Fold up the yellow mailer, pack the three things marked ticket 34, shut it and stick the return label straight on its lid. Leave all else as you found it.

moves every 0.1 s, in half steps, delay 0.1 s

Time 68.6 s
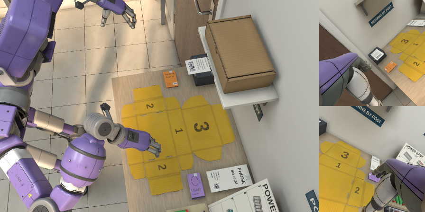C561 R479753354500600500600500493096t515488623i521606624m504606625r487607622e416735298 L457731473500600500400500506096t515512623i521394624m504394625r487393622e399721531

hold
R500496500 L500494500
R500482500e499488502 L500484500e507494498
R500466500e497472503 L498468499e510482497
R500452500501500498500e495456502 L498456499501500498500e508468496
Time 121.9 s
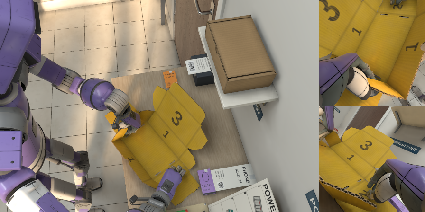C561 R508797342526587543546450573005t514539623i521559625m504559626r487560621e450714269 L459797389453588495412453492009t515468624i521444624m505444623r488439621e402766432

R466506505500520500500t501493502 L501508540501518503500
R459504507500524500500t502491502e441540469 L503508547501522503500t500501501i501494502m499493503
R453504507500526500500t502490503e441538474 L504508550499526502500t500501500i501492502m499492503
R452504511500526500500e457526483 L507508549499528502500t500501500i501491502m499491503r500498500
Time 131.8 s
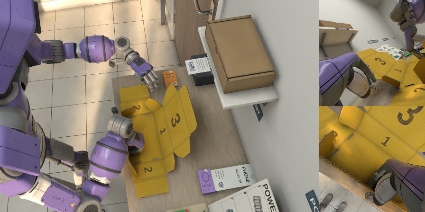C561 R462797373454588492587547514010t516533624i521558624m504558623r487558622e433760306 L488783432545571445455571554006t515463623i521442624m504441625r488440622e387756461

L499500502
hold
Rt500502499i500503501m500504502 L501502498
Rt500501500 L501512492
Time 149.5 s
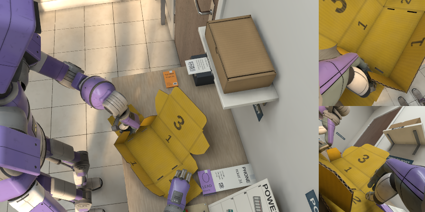C561 R514791339523571567523429567011t515534625i521560625m504560625r487560622e434748281 L458797388454589493413454485000t516454620i521443623m504443621r488439621e405763437

Lm500494504
Lm499492505r500498500
L491512501i500493502m499491504r500498500
L487504500i500492502m499491504
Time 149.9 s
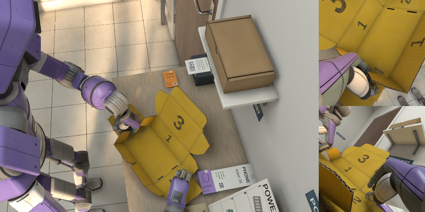C561 R514791339523571567523429567011t515534625i521560625m504560625r487560622e434748281 L459797388454588493413453485010t515468624i521443624m504442623r488438621e406763437

R500496500 L485490501499502504500t500502500i501489502m500489504r500498500
R500484500 L481466506499506497500t500508500i501484502m500483504r500493500
R500470500t500497500i500503501m500503500r500503500 L481442513499510489500t500513500i500480500m500480501r500489500e502490526
R493454502490502505500t500491500i500508501m500509500r500509500 L484428522499518483500t500515500i500486499m500485498r500488500
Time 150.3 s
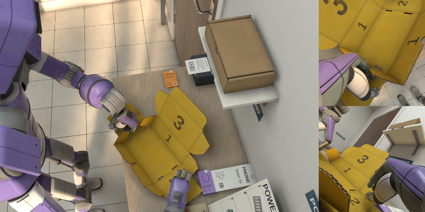C561 R514789339523571567523429567011t515534625i521560625m504560625r487560622e433748280 L456792388455589494412455488029t515473624i521429626m504428628r488432621e405763438

R485448506479504512500t500486500i500513500m500514500r501510500 L488432530501524477500i500494499m500495498r500490500
R478450507471508517500t501483500i500516500m500516500r500515500e492434430 L492446535498526474500i500501500m500501499
R475456511468508521500r500512500e506420434 L494464542496526475500i500502500
R473460510468508521500t500493500m500506500r500509500 L495482545493526477500
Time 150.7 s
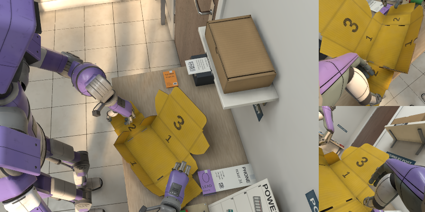C561 R511780339519582554531443576042t515519625i521575626m504576625r488574622e431739269 L454780395470595499405470503050t515485624i521420625m504419626r488421621e404760447

R475458512466508520500 L498490550492528474500
R475460511466508520500 L498494548489526475500
R475462511465510522500 L498496550489526475500
R471468511467512523500 L498498550489526475500
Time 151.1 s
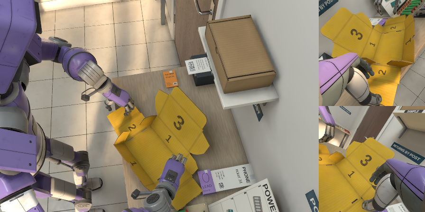C561 R505772341509595531542469585050t515514625i521579626m504579625r488580622e435722260 L454777404487599498403488522050t515485624i521421625m504420626r488420621e392754462

R466476512468514521500 L498498550491526476500
R451494513471520517500 L498496550492526474500
R438514515476528515500 L498496548490526473500
R425534517480536510500 L498498548489526475500
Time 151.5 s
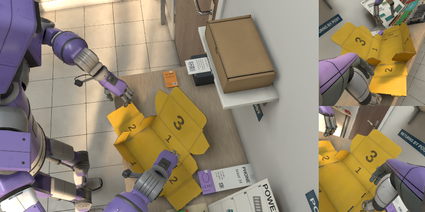C561 R496769342499600509555494583050t515514625i521579626m504579625r488580622e439714260 L454777414504600493409507541050t515485624i521421625m504420626r488420621e377741477

R420544517483538507500 L500498549489526475500
R420548519485536506500 L500496544491526476500
R431542517488534504500 L502496539493522478500
R449530512492526504500 L501498528493516485500
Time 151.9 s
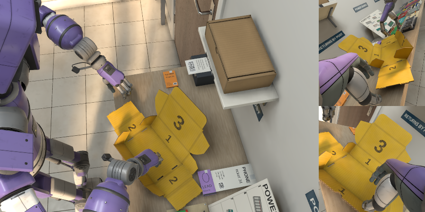C561 R480777345495600498574505567050t515514625i521579626m504579625r488580622e437718260 L454776424519597485421525556050t515485624i521421625m504420626r488420621e369721488

R468520508495516502500 L502498520495508490500
R484510503 L501498509498504495500
L499500502
hold
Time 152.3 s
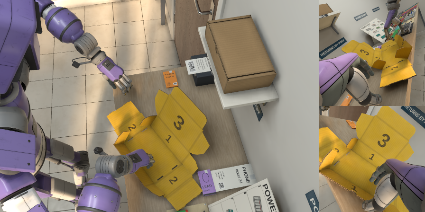C561 R474781346493600495580508559050t515514625i521579626m504579625r488580622e437723262 L455776427524595480426531560050t515485624i521421625m504420626r488420621e370710492

hold
R500500500500502500500
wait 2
L498500499
hold
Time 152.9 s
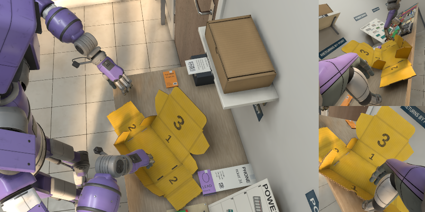C561 R474781346493600495581508558050t515514625i521579626m504579625r488580622e437723262 L455776427524595480426531559050t515485624i521421625m504420626r488420621e370710492

hold
hold
R500514500501500498500
R501530498503500497500
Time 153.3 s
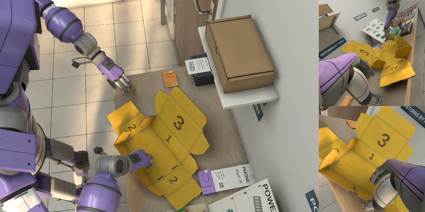C561 R474781346493600495581508558050t515514625i521579626m504579625r488580622e437723262 L454776427524595480426531559050t515485624i521421625m504420626r488420621e370709492

R499554497504500493500
R498570495508500490500t500502500r500499500
R497570497507500492500i500499500m500499500
R498556499t500503500i500497500m500498500r500497500
